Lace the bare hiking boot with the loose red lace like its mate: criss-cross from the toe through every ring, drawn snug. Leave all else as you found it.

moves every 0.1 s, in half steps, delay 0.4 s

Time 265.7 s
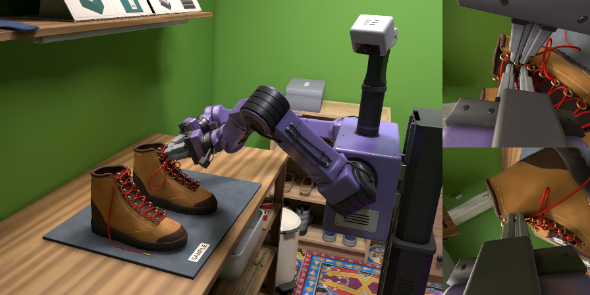C520 R459623584432536437539592510004e569620659 L459623576409536520539592510013e525564494

hold
hold
hold
hold
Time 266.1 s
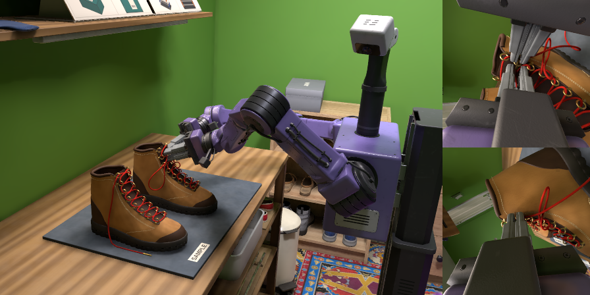C520 R459623584432536437539592510004e569620659 L459623577409536520539592510012e525564494

R502500502
R502500506
R503500514
R503498522
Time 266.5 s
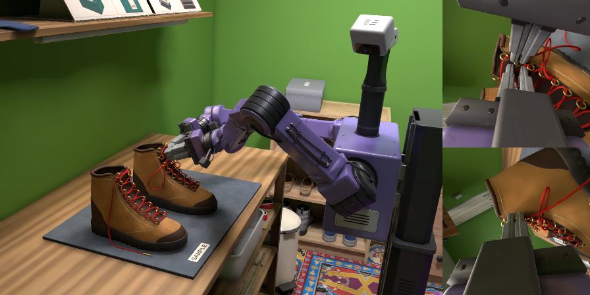C520 R459623584432536437539592510004e569620659 L459623577409536520539592510012e525564494

R504498532
R506496536500502498500 L502500500
R510500535499504490500 L510494495498504500500e505496482
R517506527495510480500 L517488487494506502500e510492472
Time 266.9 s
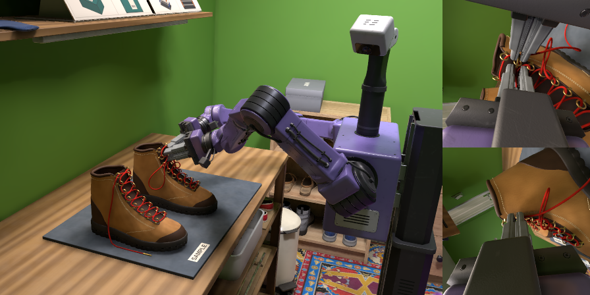C520 R460622585432536437539592510004e569620660 L459623576409536520539592510012e525564494

R521514517492516465500 L511482477486512505500
R522518507491520453500 L498480470479518509500
R522522503489524445500e490454493 L486484469477520511500
R520524501487524441500 L481488475479518509500
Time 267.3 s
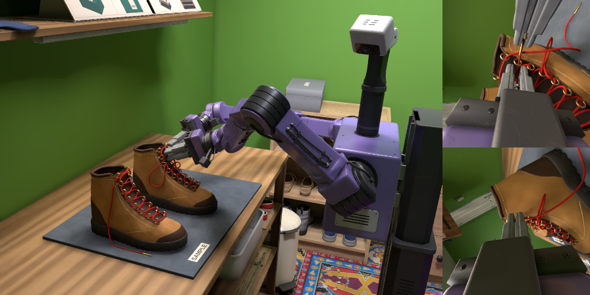C520 R461622591432538437542590509004e572619662 L460623576409536520539592510012e526564494

R522524499487526439500 L485494483486512507500
R524522501487526439500
R526522499487526439500
R526522501487526439500e481466477
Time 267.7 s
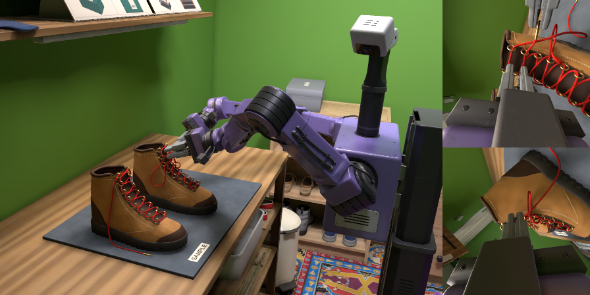C520 R464624592436551442564577498004e572613663 L460620572410535525535594496012e527563486

R526522499487526439500e479472475
R526522499487524439500e479474473
R526520497487524441500e481474473
R528524504489526443500e481480475
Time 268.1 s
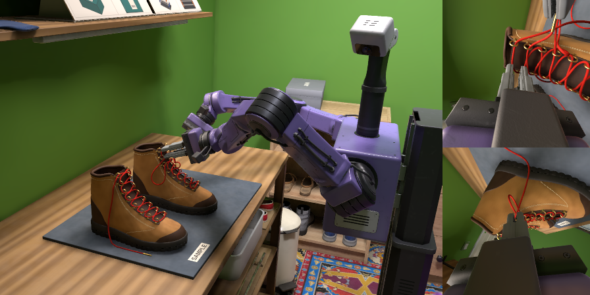C520 R468628593449567447585550482004e570606661 L458619570410534527532594490012e528563483

R534542530499528454500e500476496
R539562562508530464500e521464515
R543580589517528475500e544450531
R544584601521528481500e548442529
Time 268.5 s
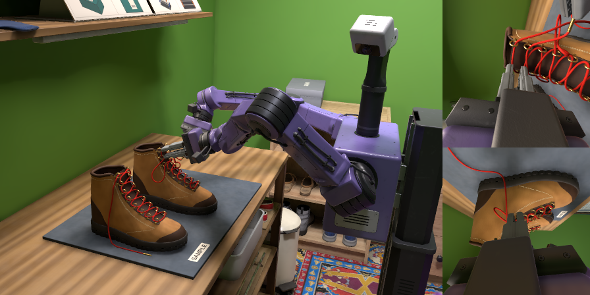C520 R473631592467578447593516466004e567602657 L458619570410534527532594490012e528563483

R544586605525526483500e545436519
R544584603525526485500e539438510
R549578599525522485500e534438502
R553568593523516485500e528442496
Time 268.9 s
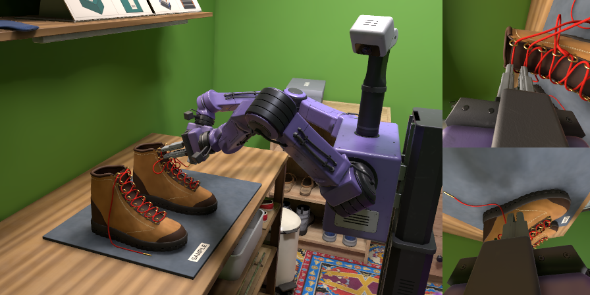C520 R480643604476587457586499449004e571595659 L458619570410534527532594490012e528563483

R550552579519510485500e523448491
R543538560515504487500e517458489
R528524538
R515514519506500496500
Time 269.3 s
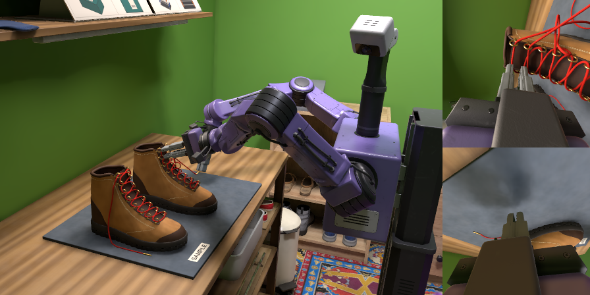C520 R486654619478593471579500439004e576588660 L458619570410534527532594490012e528563483

R506506506
hold
hold
hold
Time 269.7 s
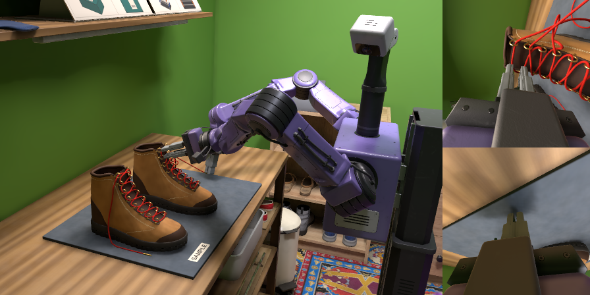C520 R493660629483596479577500437004e579581659 L458619570410534527532594490012e528563483

hold
hold
R498502498
hold
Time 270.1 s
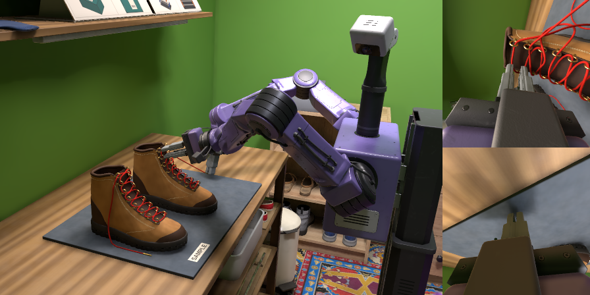C520 R493661629483597480577500437004e579581659 L458619570410534527532594490012e528563483

hold
hold
hold
R494504492506500494526e481484473 L510506509500500498500
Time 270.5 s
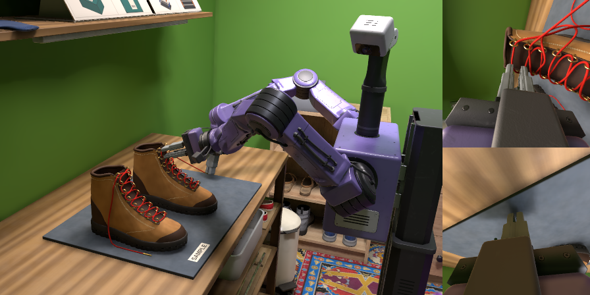C520 R493661629483597480577500437004e579581659 L458619570410534527532594490012e528563483

R487504483515500487500e461472444 L519512517
R479504473523500479500e439466412 L525522527498500496500
R476504469527500477500e434472398 L524528533498500496500
R478504471525500479500e441484405 L516528535498500496500
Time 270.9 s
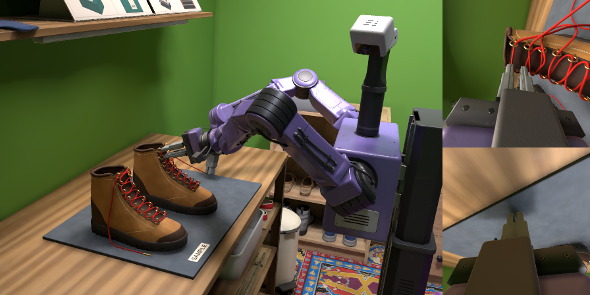C520 R493661629483597480577500437004e579581659 L458619570410534527532594490012e528563483

R481504477521500483500e454492419 L512526533
R489502487 L505516520
R494502494506500496500
hold
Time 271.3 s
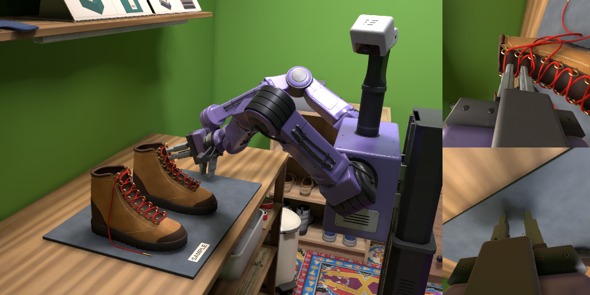C520 R490661625494600492577500437030e571577648 L462622575411536527534593490012e527562487

R500502500502500500500
hold
hold
L500502500
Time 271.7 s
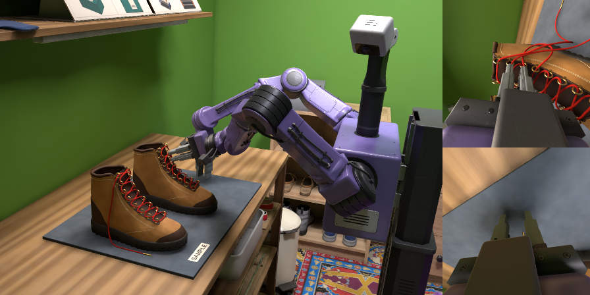C520 R488661622500600500577500437030e564576637 L463624578411537527535593489012e526563492

R493502488498498502492
R478504465496496504500e488498469
R461506440492494506500e475502447
R448508421490492507500e467512438
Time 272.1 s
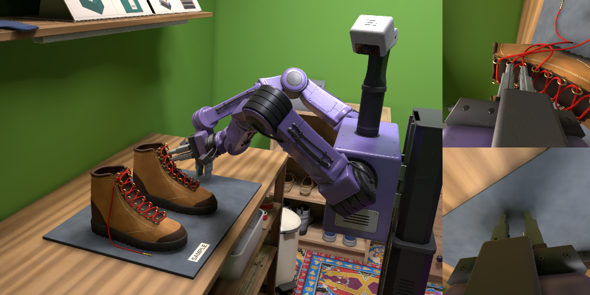C520 R488661622500600500577500437030e564576637 L463624578411537527535593489012e526563492

R448512423490494507500
R461516442492494506500
R478516467
R491512485
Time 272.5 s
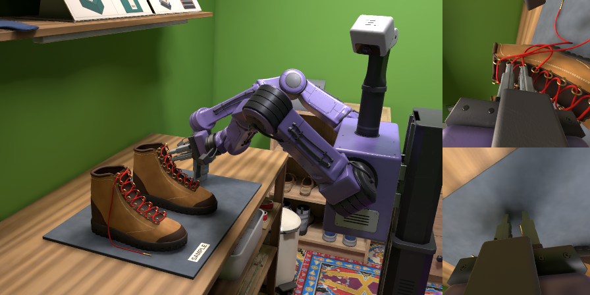C520 R484662616498600497579500438022e562576633 L463624578411537527535593489012e526563492

hold
R500504498500500502500
hold
hold
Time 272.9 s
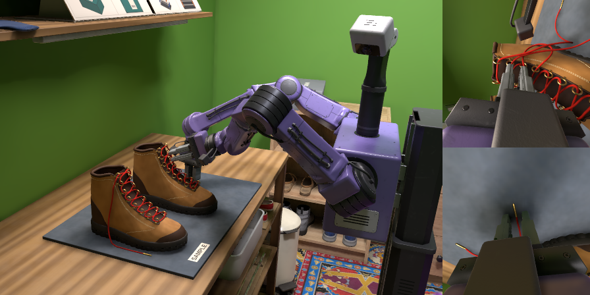C520 R478664607496600493581499441022e558581626 L463624578411537527535593489012e526563492

hold
R500502500500500500478
hold
hold
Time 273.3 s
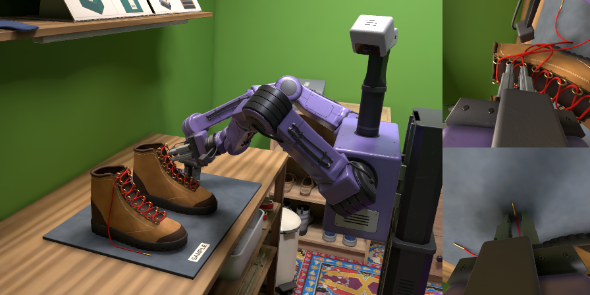C520 R478664607495600493581500441022e557581626 L463624578411537527535593489012e526563492

R500502500
hold
hold
R504478504502496500500
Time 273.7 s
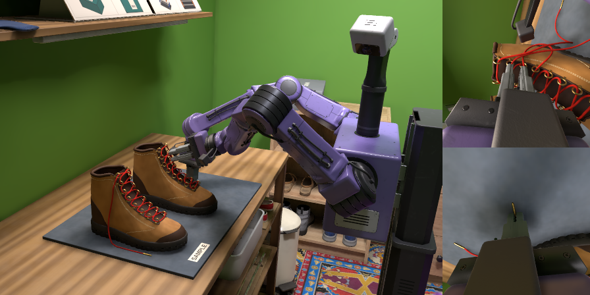C520 R478664607495600493581500441003e557581626 L463624578411537527535593489012e526563492

R507454512504488502500
R516422529510468507500
R528402546516450509500e552436533
R537388560523434511500e568426542
R542378566525432513500e582426547
R542372566529442520500e594422541
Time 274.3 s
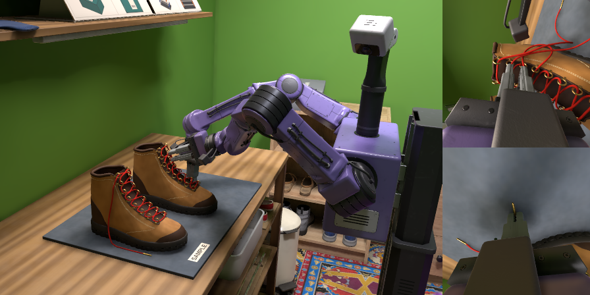C520 R478660608494600494583501444003e558579626 L463624578411537527535593489012e526563492

R541366562527460526500e604424534
R539362558526478530500e609426524
R539358556524490533500e611434516
R539358554524496533500e611442512
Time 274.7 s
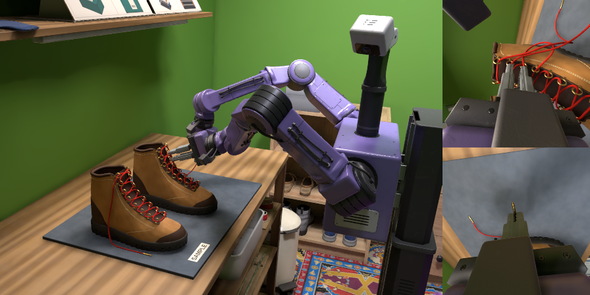C520 R484641617487599503596513477003e568568632 L463624578411537527535593489012e526563492

R539356552524498535500e612452508
R539356552524498535500e608462506
R539356552524498535500e601478518
R539356550522498535500e588502543
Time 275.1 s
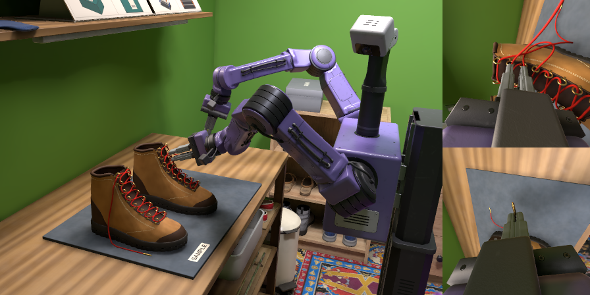C520 R490618627469594515594532494003e586556637 L463624578411537527535593489012e526563492

R537358550522498535500e570524566
R535368548520498533500e552538575
R532382544518498531500e534542568
R526408534515500525500e521536553
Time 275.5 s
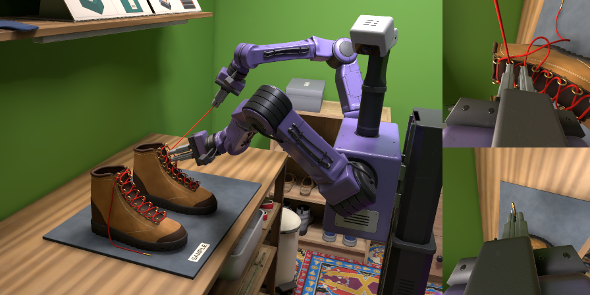C520 R497593636450583526586551501003e604549639 L463624578411537527535593489012e526563492

R519432525511500519500e510528537
R509462515507500510500e503516520
hold
hold
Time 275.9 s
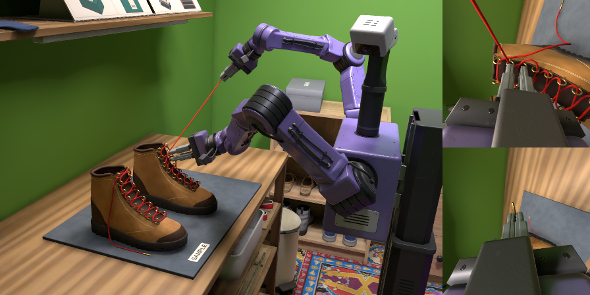C520 R502571643435568533574566509003e614554651 L463624578411537527535593489012e526563492

hold
hold
hold
hold
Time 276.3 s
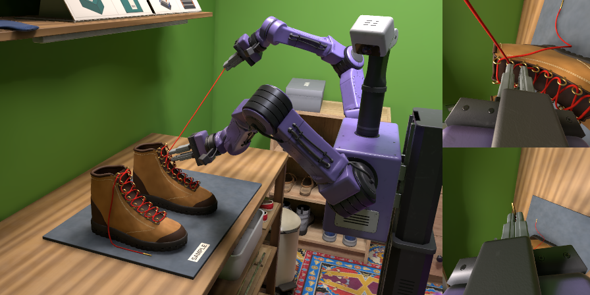C520 R504564646431563536570570512003e616558656 L463624578411537527535593489012e526563492

hold
hold
hold
hold
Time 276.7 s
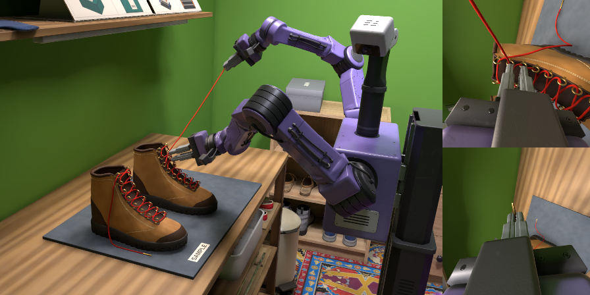C520 R504564646431563536570570512003e616558656 L463624578411537527535593489012e526563492

hold
hold
hold
hold
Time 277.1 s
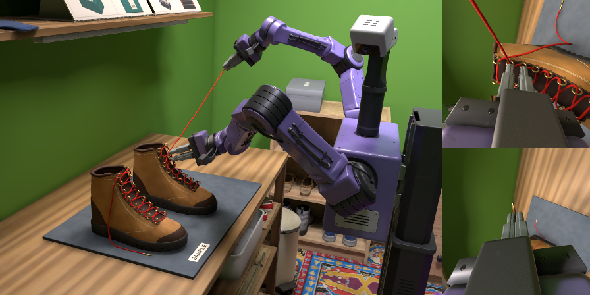C520 R504564646431563536570570512003e616558656 L463624578411537527535593489012e526563492

hold
R502500502
R504498504e496504506
R508494508e495508510
R508494508e493512512
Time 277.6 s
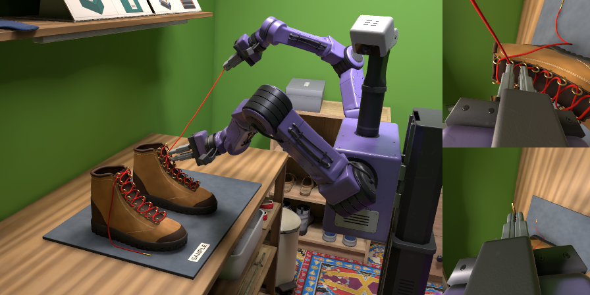C520 R504564646431563536570570512003e616558656 L463624578411537527535593489012e526563492

R507494510e495512510
R508494508e493510510
R506494508e493508510 L500502500
R508492508e493508510
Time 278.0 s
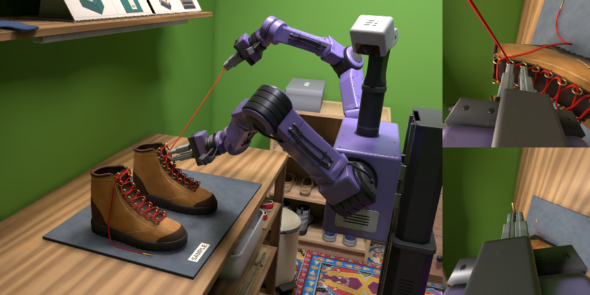C520 R504564646431563536570570512003e615559657 L463624578411536527535593489012e526563492

R507494510e493510510
R507494510e494510508
R508494508e494508508
R500502500e498498498
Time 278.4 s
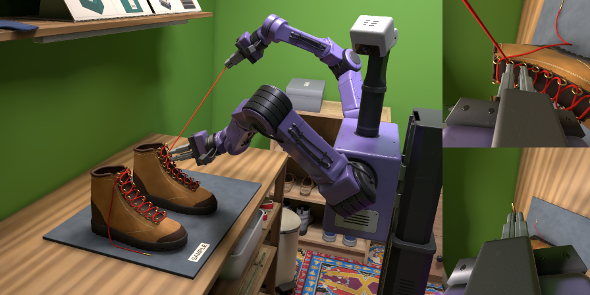C520 R506562648431563536570570512003e615561659 L463624578411537527535593489012e526563492

Re500492494
hold
hold
hold
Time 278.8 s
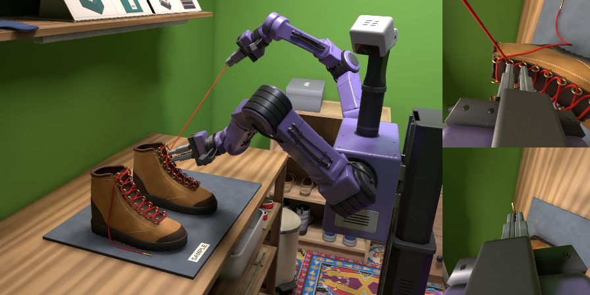C520 R507561649431563536570570512003e614563661 L463624578411537527535593489012e526563492

hold
hold
hold
L521494489502498498500
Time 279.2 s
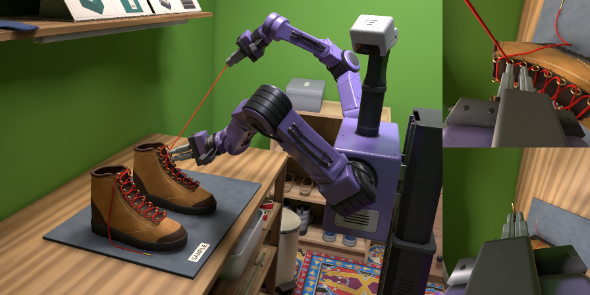C520 R506561649431563536570570512003e614562661 L463624578411536527535593489012e526563492

L539486478504494494500
L540482464519480475500
L527486453535464454500
L509492448550450435500e511498445
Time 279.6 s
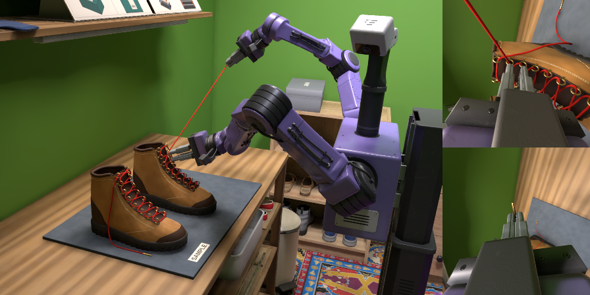C520 R506561649431563536570570512003e614562661 L463624578411537527535593489012e526563492

L501496450556444427500e503508442
L499496454558442423500e497514442
L500494456558442423500e495518446
L502494456558442423500e493522446
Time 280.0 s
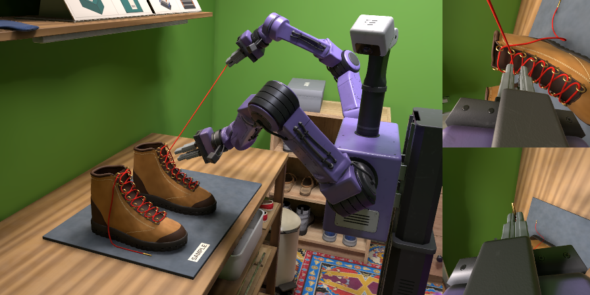C520 R506561649431563536570570512003e614562661 L469622573413544522545589501012e530560488

L502492458556442425500e493526448
L502492460556442425500e491530447
R498506498502498498500 L502490462556444425500
R489520485505490490500 L502488464558444423500
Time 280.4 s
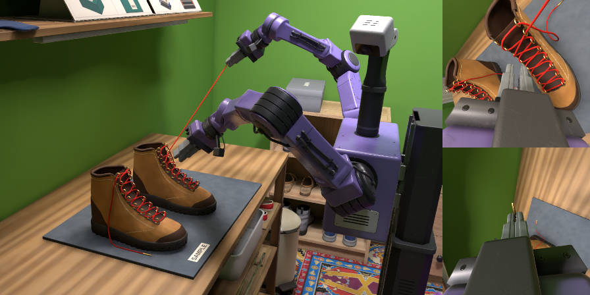C520 R506561649431563536570570512003e614562661 L469621565432572516570556545012e530562478

R474540468511476479500 L498486468560444425500
R455564447518460465500 L487488483568446432500
R440584431523446453500 L472492500577450440500e487564441
R430600420527438443500 L459494514585452449500e487576439
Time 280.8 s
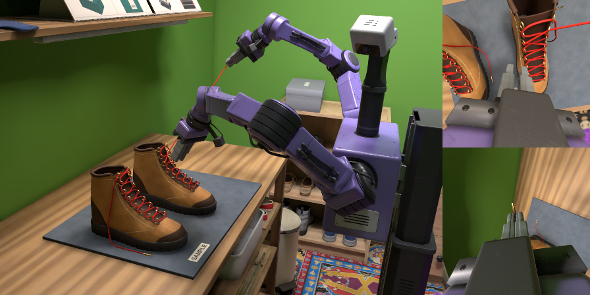C520 R506561649431563536570570512003e614562661 L469619558461589525562505579012e528567470

R427608414529430440500 L451492519589452453500e489582441
R427608414533426440500 L449492517587454457500e493580448
R431600416537424444500 L449490517582456460500
R446578427544420458500e406524453 L457492512568462468500
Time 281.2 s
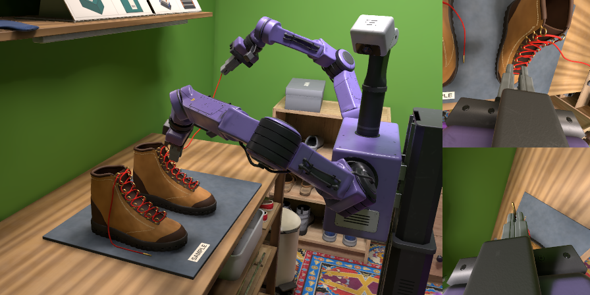C520 R500570642436571529577556531003e607561658 L468616555485585551527454585012e527574460

R459554438551416477500e437526472 L467494508553470477500
R471534446555410491500e464526494 L482498505533482488500
R477526451556408497500e476524503 L494498504516492495500
R477522451556408497500e480522505 L500500504
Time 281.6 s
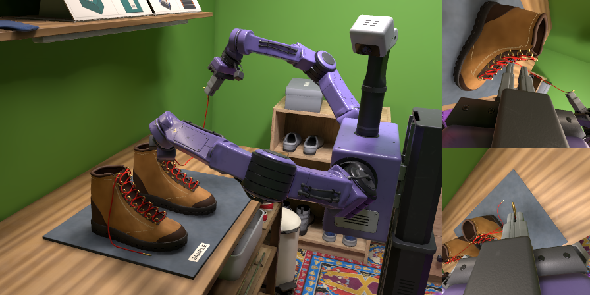C520 R488587628454586521569520569003e587563650 L459615558485554583490416554012e525588451

R473524448556408497500e480524507
R473524448556408497500e478528507
R473524446558408497500e478530507
R475524447558408497500e478532507
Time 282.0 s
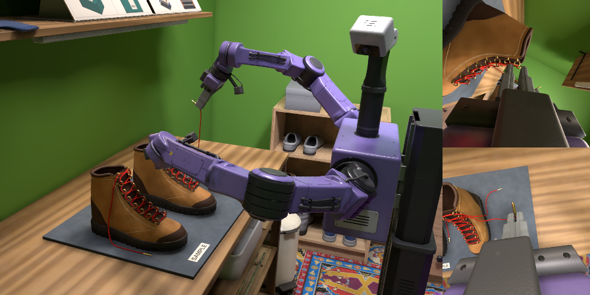C520 R482594618452584524527488595003e579567647 L455614559478535591475408530012e525595448

R475526443558412497500e476530501
R474538432560434503500e467518478
R471552416561464511500e457504444
R467566402561498525500e442488393
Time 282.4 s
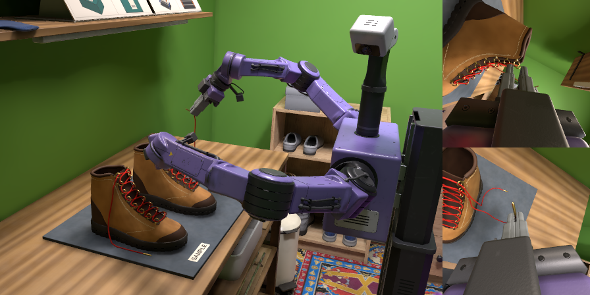C520 R477598609441577522477457587003e575572648 L455614559478535591474408529012e525595448

R468572394558524533500e434486348
R465568404550534537500e435498328
R460558422540532532500e445518337
R459540452527522524500e460530382
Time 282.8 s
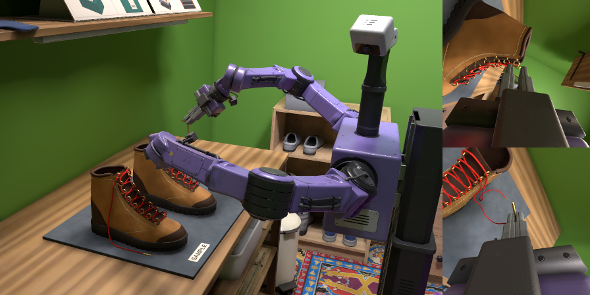C520 R473604598431570521447432552003e570576646 L455614559478535591475408529012e525594448

R459528478
R472514494
hold
R496502502
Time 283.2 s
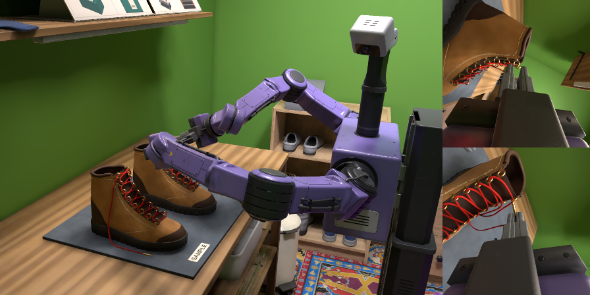C520 R467615582426546549467411533003e559576620 L455614559478535591475408529012e525595448

hold
hold
hold
hold
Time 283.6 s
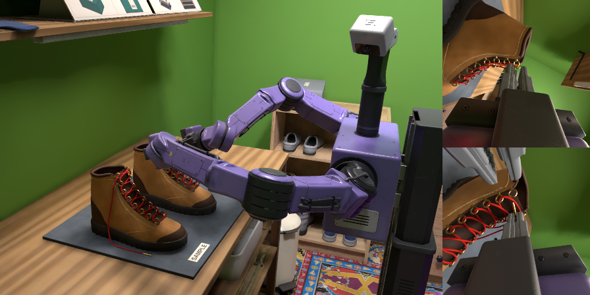C520 R462618579426539556474408529003e555580611 L455614559479535591475408529012e525594448

hold
L502502502
hold
hold
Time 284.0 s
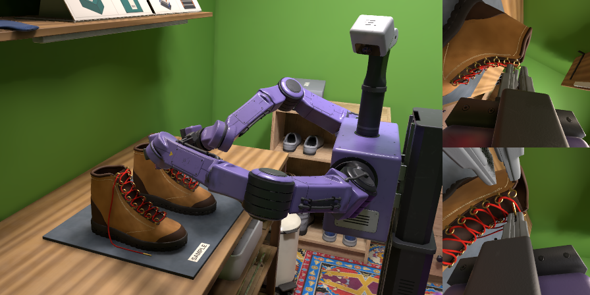C520 R461618579426539556474408529003e555580611 L455614559479535591475408529012e525594448

hold
hold
hold
hold
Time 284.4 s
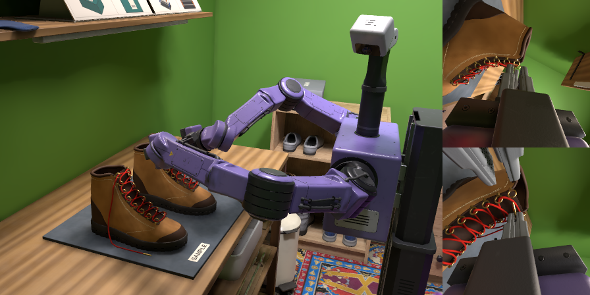C520 R461618579426539556474408529003e555580611 L455614559478535591475408529012e525594448

hold
hold
hold
R498502502500504500500 L500502504
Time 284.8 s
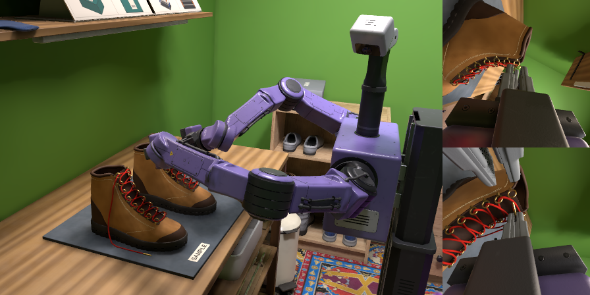C520 R461618579426539556474408529003e555580611 L455614559478535591475408529012e525594448

R494504504500506500500 L498504508
R492504502502506500500 L497506514
R490504497 L495508518
R492502494500500500500 L495510524
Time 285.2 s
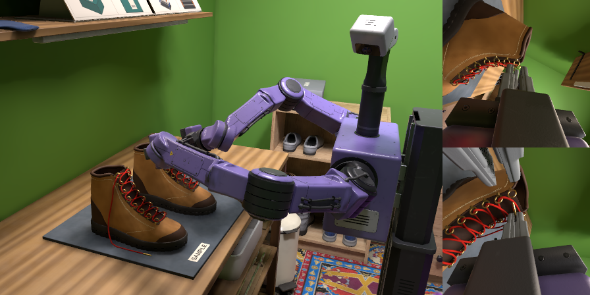C520 R461618579426539556474408529003e555580611 L455614559479535591475408529012e525594448

R492500492498494502500 L493512526
R491502487496488504500 L492512528
R489502487496482506500 L492512528498502500500
R487502487494480508500 L495510526
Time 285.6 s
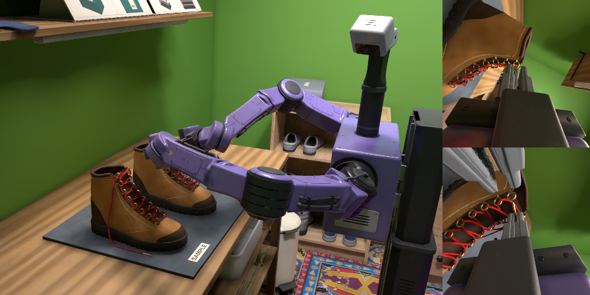C520 R460618579428538558475408530003e555581609 L454614561479535591475408529012e524594450

R489500489494478508500 L495510522
R491500489496482506500 L497508518500498500500
R494500492496486504500 L497506512
L500504508
